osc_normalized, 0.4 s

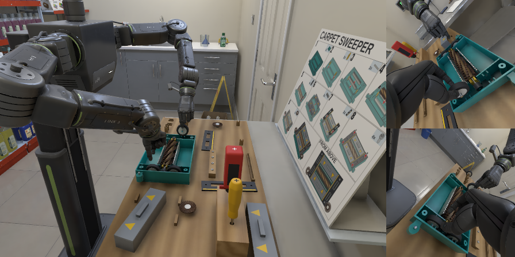R 339 -202 109, 0 0 -100, 1 100 0, 13, tips 13 21 104, 12 58 106, 5 36 62, -8 34 55, -17 33 50. L 411 29 111, 0 0 -100, -1 100 0, 3, tips 13 -28 104, 13 -51 105, 6 -37 54, -9 -35 49, -18 -35 44. Base. Camera 531 -886 548, -8 89 -44, 100 9 1

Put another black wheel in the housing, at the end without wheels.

[0.000, 0.000, 0.000, 0.000, 0.000, 0.000, 0.68, 0.000, 0.000, 0.000, 0.000, 0.000, 0.000, 0.000, 0.000, 0.000, 0.000, 0.000, 0.000, 0.000, 0.000, 0.000, 0.001, -0.002, -0.157, 0.000, 0.000, 0.000, 1.00, 0.000, 0.000, 0.000, 0.000, 0.000, 0.000, 0.000, 0.000, 0.000, 0.000, 0.000, 0.000, 0.000, 0.000, 0.000, 0.000, 0.000, 0.000]
